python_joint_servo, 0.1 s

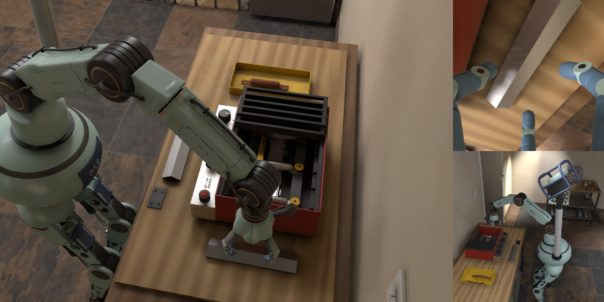R joints 20 49 68 2 58 69, 586 -216 936, -1 0 -100, 0 -100 0, 80, tips 0 -49 147, 41 24 146, -42 24 147. Torso joints 307. Base. Camera 634 -758 1954, -12 62 -77, 98 19 0
arm.servo_j([0.348, 0.864, 1.185, 0.037, 1.009, 1.207])
arm.gripper.move(0.080)
arm.move_thumb(0.000, -0.049, 0.147)
arm.move_index(0.041, 0.024, 0.146)
arm.move_middle(-0.042, 0.024, 0.147)
torso.move(0.307)
base.move(0.000, 0.000, 0.000)

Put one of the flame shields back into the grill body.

arm.servo_j([0.344, 0.894, 1.200, 0.033, 0.957, 1.208])
arm.gripper.move(0.081)
arm.move_index(0.042, 0.024, 0.147)
